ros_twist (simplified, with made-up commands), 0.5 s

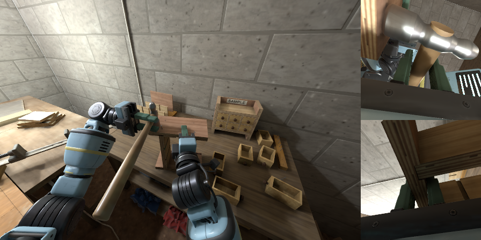R 548 -45 1039, 100 -2 1, 1 2 -100, 18. L 518 56 1100, -39 -92 1, 5 -1 100, 27. Base. Head -4 35. Camera 201 -5 1330, 82 -6 -57, -7 -100 0

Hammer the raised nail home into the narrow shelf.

right_twist: {linear: {x: 0.000, y: 0.000, z: 0.001}, angular: {x: 0.00, y: 0.00, z: 0.00}}
right_gripper: {position: 0.000}
left_twist: {linear: {x: -0.004, y: -0.001, z: 0.086}, angular: {x: 0.00, y: 0.00, z: 0.00}}
left_gripper: {position: 0.000}
cmd_vel: {linear: {x: 0.000, y: 0.001}, angular: {z: 0.000}}
head: {pan: 0.00, tilt: 0.00}
